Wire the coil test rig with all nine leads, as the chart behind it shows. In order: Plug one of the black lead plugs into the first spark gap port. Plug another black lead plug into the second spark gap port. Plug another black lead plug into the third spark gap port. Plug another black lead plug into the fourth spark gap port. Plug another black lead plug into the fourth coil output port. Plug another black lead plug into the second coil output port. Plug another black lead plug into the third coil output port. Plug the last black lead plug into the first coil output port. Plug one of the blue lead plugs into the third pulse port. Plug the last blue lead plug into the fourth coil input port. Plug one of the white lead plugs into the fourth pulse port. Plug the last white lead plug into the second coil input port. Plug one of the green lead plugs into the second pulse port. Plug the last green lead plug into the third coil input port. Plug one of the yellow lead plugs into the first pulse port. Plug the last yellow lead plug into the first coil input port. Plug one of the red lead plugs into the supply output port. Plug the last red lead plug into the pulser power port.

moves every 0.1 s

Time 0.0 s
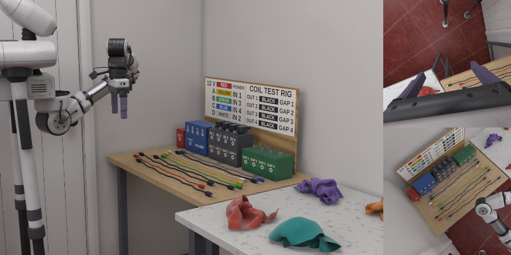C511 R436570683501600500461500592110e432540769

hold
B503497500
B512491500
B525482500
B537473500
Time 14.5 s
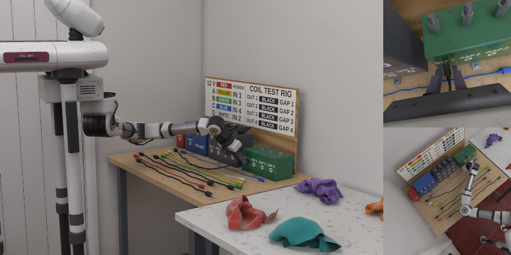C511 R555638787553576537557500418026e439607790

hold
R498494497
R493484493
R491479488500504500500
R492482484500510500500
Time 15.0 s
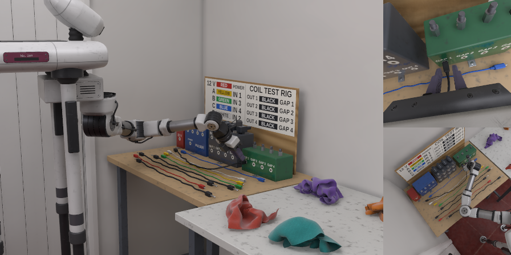C511 R552632784554576535554500416026e438605791

R493488480500516500500
R493493478500518500500
R494496477500519500500
R494497477499519500500
R494498476499520500500
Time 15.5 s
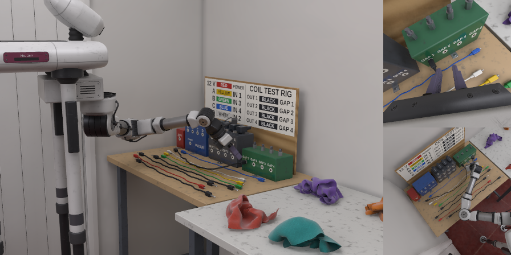C511 R549629772563576516525500403026e431604793

R493498476499520500500
R493499475500519500500
R493499475500519500500
R492500474500519500500
R492499474499519500500
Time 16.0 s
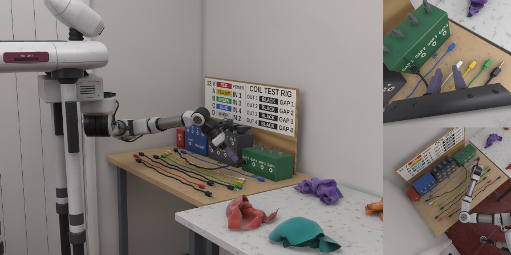C511 R545628759564576495491501400026e426605794

R492500474499519500500
R492500476500520500500
R492502477500520500500
R492502477500519500500
R491504476499519500500
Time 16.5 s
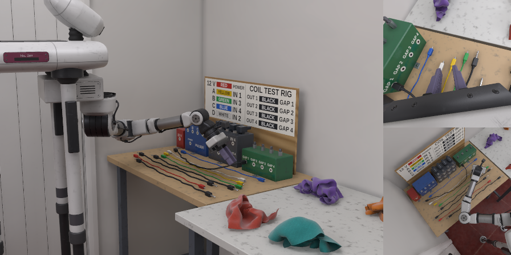C511 R541629747559576473458501409026e425605794

R491504476500519500500
R491505477500519500500
R491506476500519500500
R490507475499520500500
R490508475499520500500
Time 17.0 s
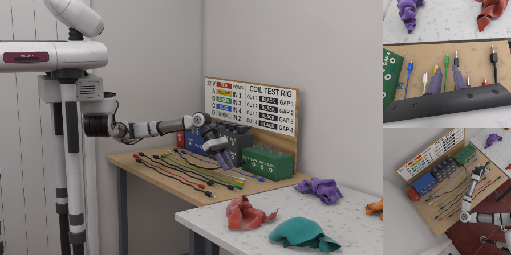C511 R536632734546576455429501429026e427608793

R491508477500518500500
R492507481500515500500
R494504487500511500500
R497502494
hold
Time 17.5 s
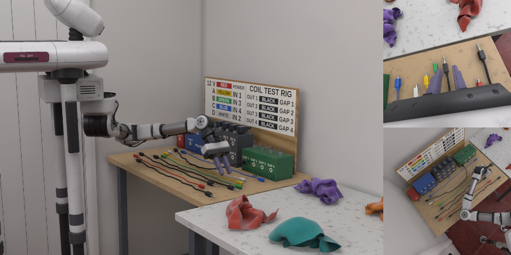C511 R534634728537576447417501444026e431610791

hold
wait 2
R508507496500499501500
R515514492501498501500
R513520493
R506522497500499500500
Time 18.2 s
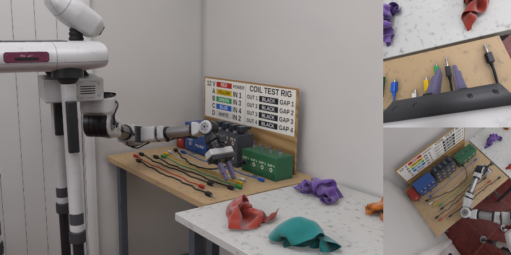C511 R538640725537577448418501443026e435611790

R501523499
R500520499
R500513500
hold
hold
hold
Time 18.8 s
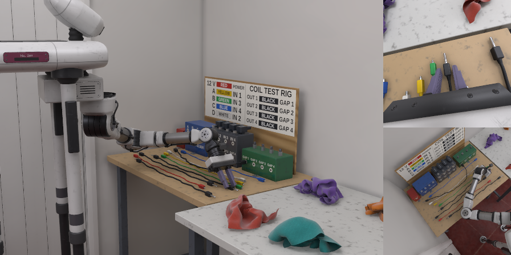C511 R538647725537577448418500442026e434615789

hold
R500500500500500500474
hold
hold
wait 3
R500498500
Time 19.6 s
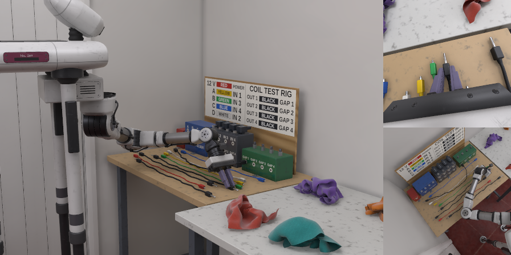C511 R538647725537577448418500442015e434615789

R500488502
R500476505500498500500e501491503
R502471508500491500500
R504472511500484500500
R505472514500481500500
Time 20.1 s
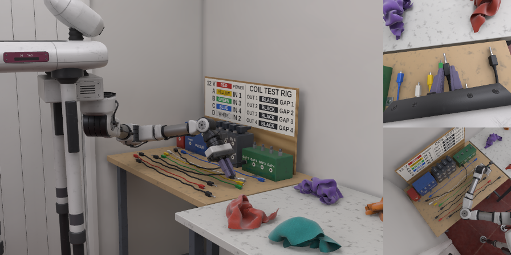C511 R539635729545577454428500431015e433610791

R506470516500480500500
R507471517500480500500
R507474518501479500500
R507478520501479500500
R507481521500480500500
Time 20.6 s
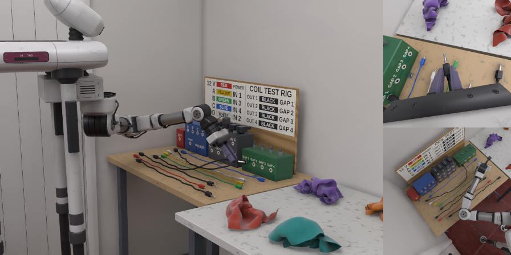C511 R542622738558577473457501410015e431601794

R507487522500480499500
R507492523501480500500
R507497524501479500500
R508501525500479500500
R507506526500480500500
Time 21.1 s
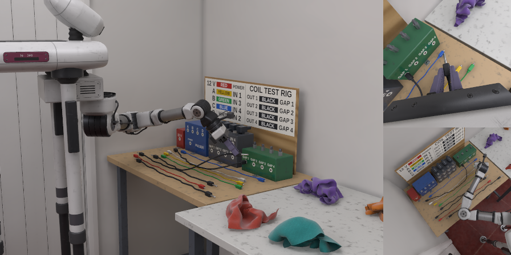C511 R546619750564577495492500400015e432596795

R507510526500480500500
R506515524501480500500
R506519522501479500500
R506521521501479500500
R506522521500480500500
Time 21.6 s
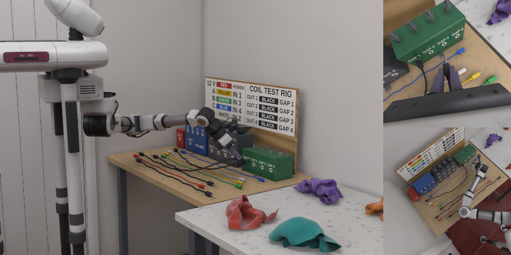C511 R549628762562577518528501404015e435599793

R507522519500480500500
R508521516501480500500
R508519513501482500500
R507515509501485500500
R504509505500491500500
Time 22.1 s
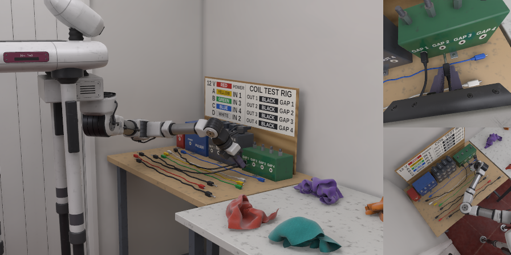C511 R553637769553576536555501417015e442604790

hold
hold
hold
hold
R505500503
R509500506500499500500
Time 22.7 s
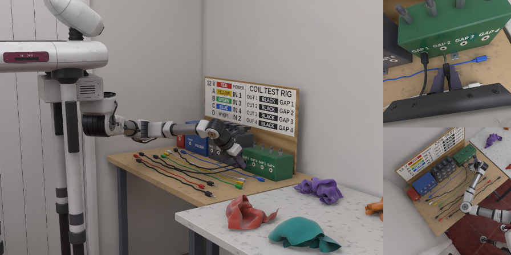C511 R554638770553577537556501417015e444604789

R511500506
R509500505
R507500505
R506500505
R505501504
